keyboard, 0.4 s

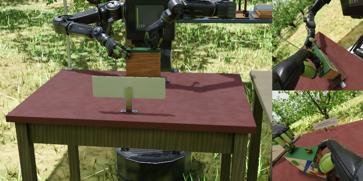R -46 479 1962, 86 49 -15, -16 -2 -99, 49, tips 16 14 124, 24 78 125, 6 79 125, -10 43 56, -22 42 51. L 84 429 1937, -1 100 3, 96 2 -29, 13, tips 14 -34 125, 24 -63 126, 6 -61 125, -10 -40 66, -21 -39 60. Base. Camera 616, -1 32 95, 100 2 0

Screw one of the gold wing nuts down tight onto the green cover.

R> x15 L> a1 e16 x13 index 0 1 -1
